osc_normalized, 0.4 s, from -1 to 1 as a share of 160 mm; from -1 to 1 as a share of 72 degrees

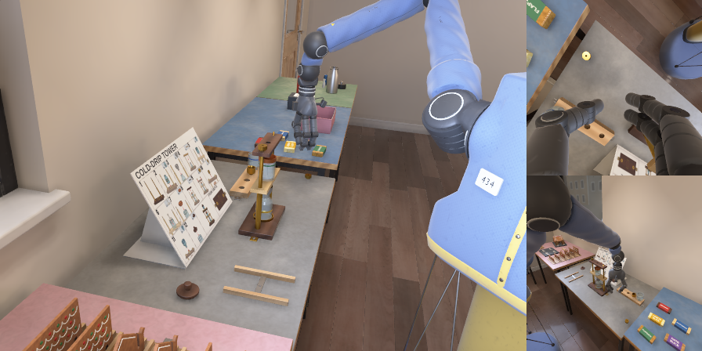R 156 -797 200, 0 1 -100, 12 99 1, 34, tips 0 -29 176, 15 28 178, -15 28 178. Base. Camera 1035 493 744, -45 -80 -40, -88 47 6

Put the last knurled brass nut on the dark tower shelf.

[-0.368, -0.301, -0.462, 0.001, 0.000, 0.379, 0.55, 0.000, 0.000, 0.000, 0.000, 0.000, 0.000, 0.000, 0.000, 0.000, 0.000, 0.000, 0.000]
